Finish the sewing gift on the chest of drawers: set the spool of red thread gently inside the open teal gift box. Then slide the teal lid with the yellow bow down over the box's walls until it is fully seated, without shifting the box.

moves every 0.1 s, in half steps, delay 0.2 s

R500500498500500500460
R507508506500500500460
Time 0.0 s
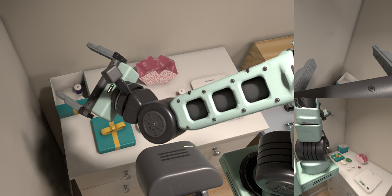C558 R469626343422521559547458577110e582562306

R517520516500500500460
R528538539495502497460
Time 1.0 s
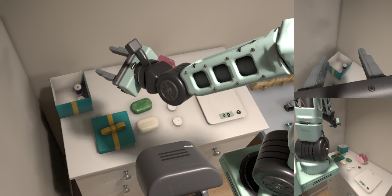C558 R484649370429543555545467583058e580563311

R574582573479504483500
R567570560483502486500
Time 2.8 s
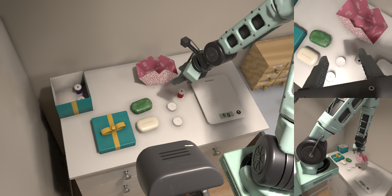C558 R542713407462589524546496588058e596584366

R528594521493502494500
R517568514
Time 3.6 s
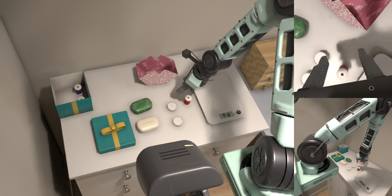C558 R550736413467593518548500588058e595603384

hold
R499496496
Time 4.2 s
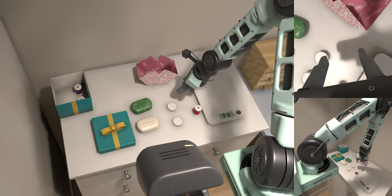C558 R550736413467593518548500588058e595602384

R515498477
R531498460
R543498446
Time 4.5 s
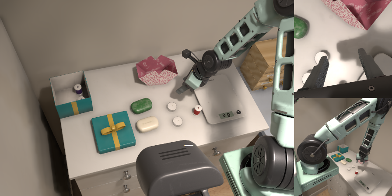C558 R550736412467593518548500588058e595602384

R553498434
R556502430
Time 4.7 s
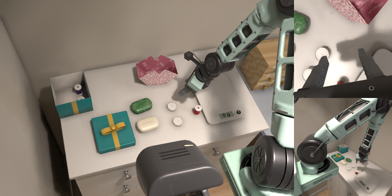C558 R553736409467593518548500588058e597601383

R551520437
R538538449
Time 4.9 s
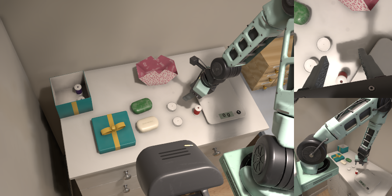C558 R558736404467593518548500588058e600600382

R523550468
R510548484e493546531
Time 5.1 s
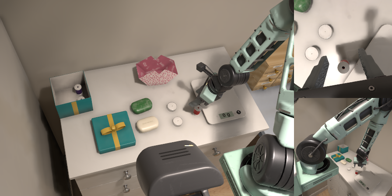C558 R563737397467593518548500588058e603600381

R501538496e488538526
R498526500e490526518
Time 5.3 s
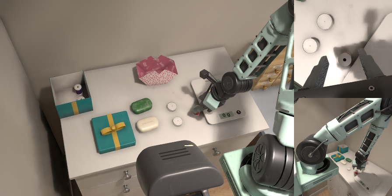C558 R566742394467593518548500588058e604604384

R500512498e496514509
hold
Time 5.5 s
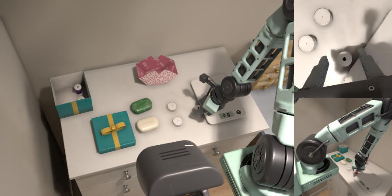C558 R566746394467593518548500588058e603608387

hold
R498498498500500500463
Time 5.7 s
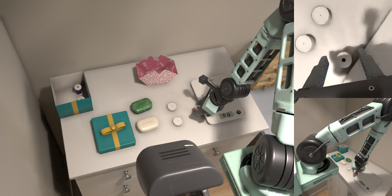C558 R566748394467593518548500588058e603610388

hold
hold
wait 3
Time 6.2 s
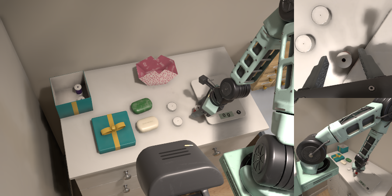C558 R566748394467593518548500588058e603610388

hold
hold
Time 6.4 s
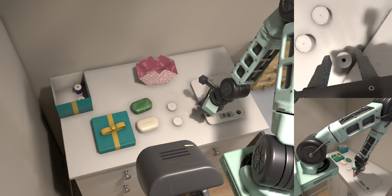C558 R566748394467593518548500588031e603610388

hold
R498500498502500500493
R498500498502500500504
hold
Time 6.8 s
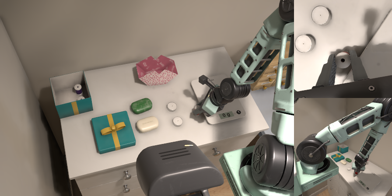C558 R566748394467593518548500588026e603610388

hold
hold
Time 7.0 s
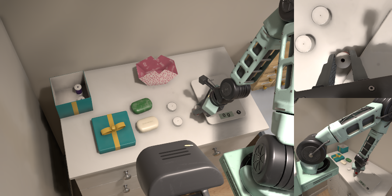C558 R566748394467593518548500588026e603610388

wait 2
R497482497
R492460498
R484426499
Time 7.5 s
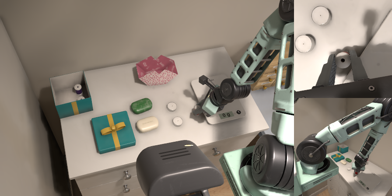C558 R566748394467593518548500588026e603610388

R476402499500498500500
R465388501500496500500
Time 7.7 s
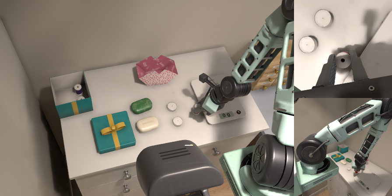C558 R565743394467593518548500588026e603607386

R452388502500494500500
R434398504500492500500
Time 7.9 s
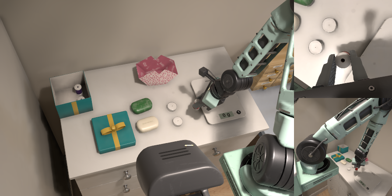C558 R563734394467593518547500588026e603599381

R419412505500492500500
R402432507500492500500
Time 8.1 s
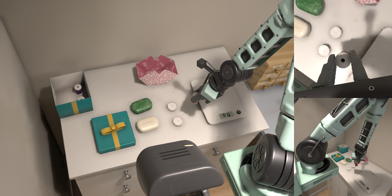C558 R558723394467593518546500589026e602590372

R390448509500490500500
R380470507500490502500
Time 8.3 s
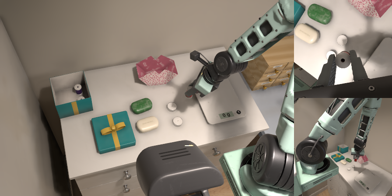C558 R550715395466593517543499590026e599584366

R376484508500490502500
R376494508500492500500
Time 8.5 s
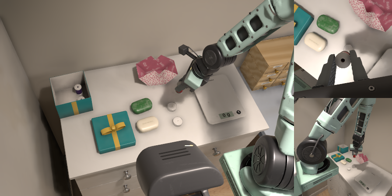C558 R540711396466593515540500591026e593581364

R377496510500492500500
R377498508500492500500
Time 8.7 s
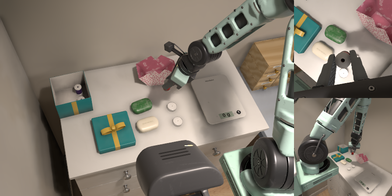C558 R528710397465593514538500593026e586582364

R379498508500492500500
R375498510502490500500
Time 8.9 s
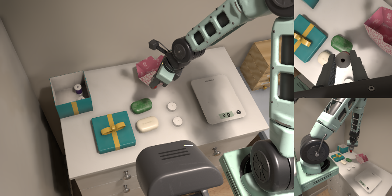C558 R516710398465593513535500594026e577583364

R377498508502490500500
R377498508502490500500
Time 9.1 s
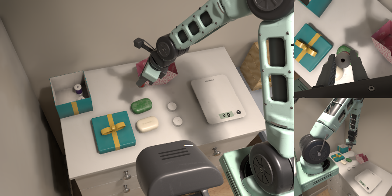C558 R505710399465593512533500595026e569585365

R377498508500492500500
R377498510500492500500
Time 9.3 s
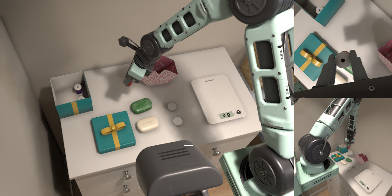C558 R493710400464593511529500596026e561588365

R379498510500492500500
R377498508502492502500
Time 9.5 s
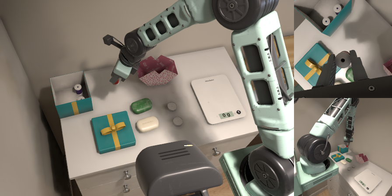C558 R482710401464593510527500596026e553591365

R377498508502492502500
R379498508502492500500
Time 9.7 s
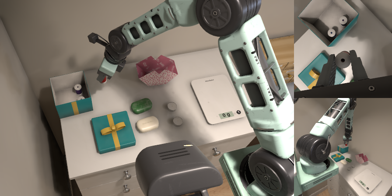C558 R470710402464593509524500597026e546596364

R379500508502492500500
R384512507
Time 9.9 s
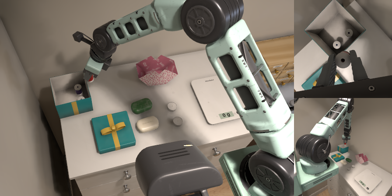C558 R458710403463593508521500598026e539601364

R398526508
R431538505
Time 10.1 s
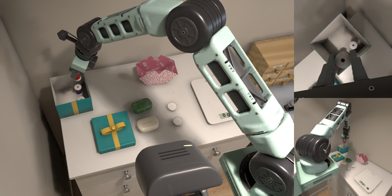C558 R447710404464593507519500598026e532608364

R463540502
R490526500
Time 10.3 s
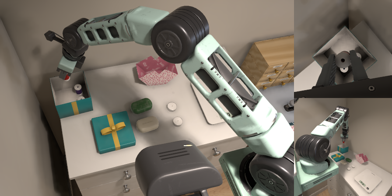C558 R437713405464593507518500598026e525616363

R498510498
hold
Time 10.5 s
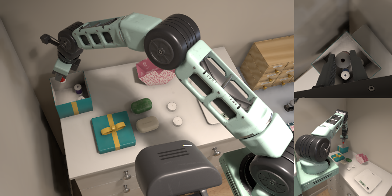C558 R435717405463593507519500598026e522622363

R500498498500498500500
hold
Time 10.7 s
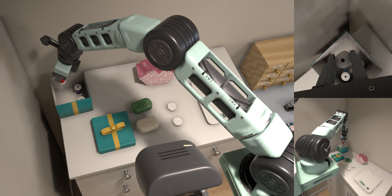C558 R435718405463593507519500598026e521623363

hold
hold
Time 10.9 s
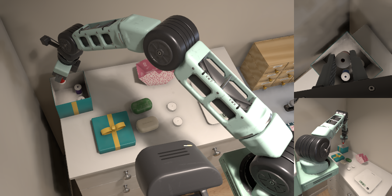C558 R434718405463593507518500598026e521623363

hold
hold
R502498498
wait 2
R502496498
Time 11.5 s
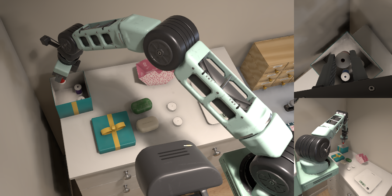C558 R435718405463593507518500598026e521623363

hold
hold
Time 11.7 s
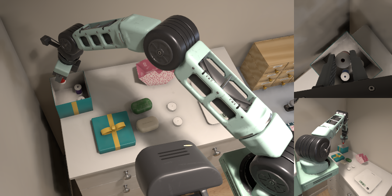C558 R435718405463593507518500598026e522623363

R500514498
R500532498
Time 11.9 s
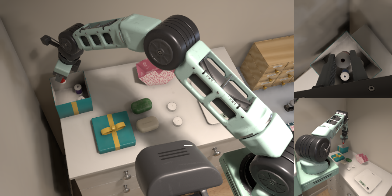C558 R435718405463593507518500598026e522623363

R502562498
R502580498
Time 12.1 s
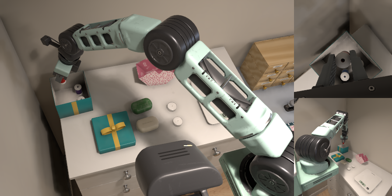C558 R435720405463593507518500598026e522623363

R502594498
R501594496
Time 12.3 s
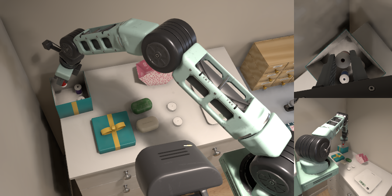C558 R435726405463593507518500598026e521627364

R500578498
R500558498
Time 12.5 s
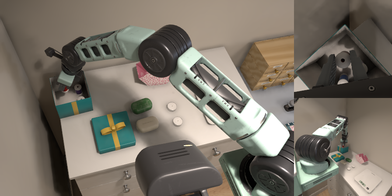C558 R435735405463593507518500598026e519632365

R500536498
R501522496
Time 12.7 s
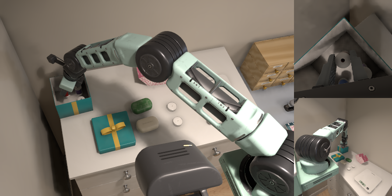C558 R435742405463593507518500598026e518638366

hold
hold
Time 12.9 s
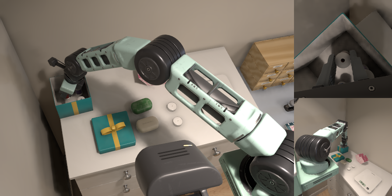C558 R435746405463593507518500598026e517642366

hold
R502498500500502500517
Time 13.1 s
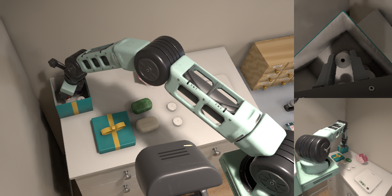C558 R435747405463593507518500598026e517643366

hold
hold
hold
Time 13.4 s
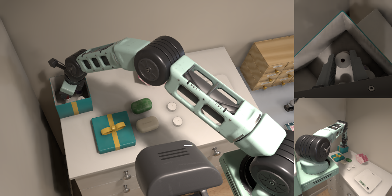C558 R435747405463593507518500598026e517643366

hold
hold
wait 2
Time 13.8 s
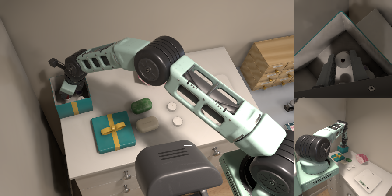C558 R435747405463593507519500598026e517643366

hold
R501498496
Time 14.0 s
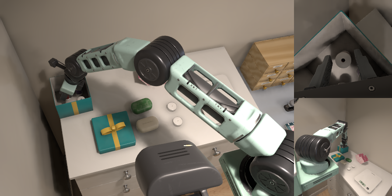C558 R435747405463593507519500598043e517643366

hold
hold
hold
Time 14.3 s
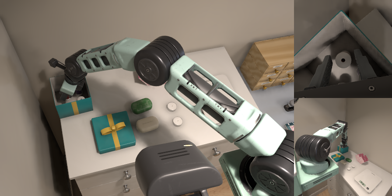C558 R435747405463593507519500598043e517643366

R500480498
R500458498
R500424500e514448501
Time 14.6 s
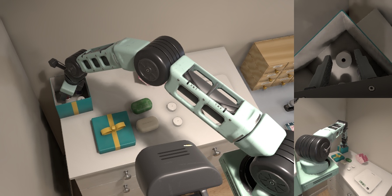C558 R435747405463593507519500598043e517643366

R503402497500498500500
R512384490500494500500
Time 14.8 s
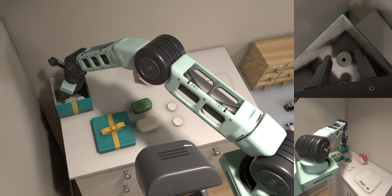C558 R435744405463593507519500598043e517640366

R526390477500490500500
R555422457500480500500
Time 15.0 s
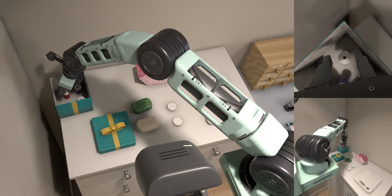C558 R435735405463593507518500598043e519634366

R579460437500470502500
R599490423498464502500
